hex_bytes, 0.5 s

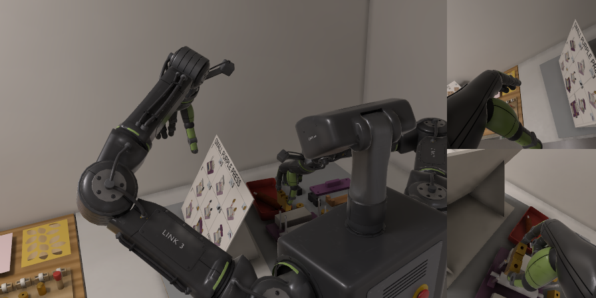R 125 740 1153, -21 98 -7, -35 -1 94, 34, tips 15 14 124, 15 79 125, 6 45 63, -10 42 56, -22 42 51. L -132 442 949, 0 100 0, 57 0 -82, 96, tips 15 12 123, 21 -106 124, 4 -106 125, -13 -107 122, -28 -104 102. Base. Camera 912, -3 45 89, 100 8 0

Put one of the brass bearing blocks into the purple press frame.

87A73483F800800800CE88008008008008008008008008008008008008008008008007FF800800800800000800800800800800800800800800800800800800800800800800800
